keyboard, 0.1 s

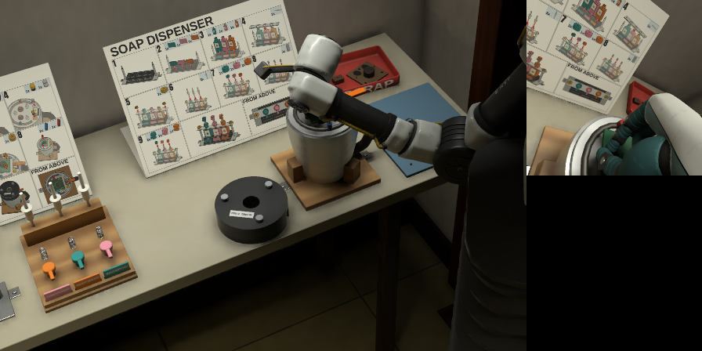R -1 1148 1369, -1 100 0, -12 0 99, 0, tips 24 43 121, 16 57 124, 7 45 63, -10 43 56, -22 42 51. Base. Camera 2150, -5 70 71, 100 7 0

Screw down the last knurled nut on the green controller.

> thumb -2 -4 2
